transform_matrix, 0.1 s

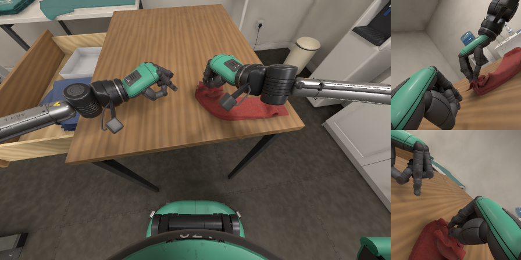R 536 -42 883, 41 28 -87, 71 49 50, 0, tips 15 41 125, 22 54 127, 3 49 126, -13 47 122, -27 49 109. L 500 69 891, 41 -58 -70, -42 57 -71, 0, tips 21 -44 81, 17 -48 125, 6 -44 74, -10 -40 66, -22 -39 60. Base. Head 0 46. Camera 177 0 1186, 51 0 -86, 0 -100 0
right matrix: -0.567 0.715 0.409 0.536 0.824 0.493 0.281 -0.042 -0.001 0.496 -0.868 0.883; gripper: 0.000; thumb: 0.015 0.041 0.125; index: 0.022 0.054 0.127; middle: 0.003 0.049 0.126; ring: -0.013 0.047 0.122; little: -0.027 0.049 0.109
left matrix: -0.813 -0.415 0.409 0.500 -0.582 0.566 -0.583 0.069 0.010 -0.712 -0.702 0.891; gripper: 0.000; thumb: 0.021 -0.044 0.081; index: 0.017 -0.048 0.125; middle: 0.006 -0.044 0.074; ring: -0.010 -0.040 0.066; little: -0.022 -0.039 0.060
base: 0.000 0.000 0.000
head: 0.001 0.801

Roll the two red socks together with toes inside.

right matrix: -0.567 0.687 0.454 0.531 0.824 0.474 0.311 -0.045 -0.002 0.550 -0.835 0.882; thumb: 0.021 0.084 0.099; index: 0.019 0.027 0.113; middle: 0.006 0.036 0.119; little: -0.027 0.050 0.109
left matrix: -0.813 -0.415 0.409 0.500 -0.582 0.567 -0.583 0.069 0.010 -0.712 -0.702 0.891; index: 0.018 -0.048 0.125; middle: 0.006 -0.043 0.075; ring: -0.010 -0.040 0.067; little: -0.022 -0.038 0.060
head: 0.001 0.799
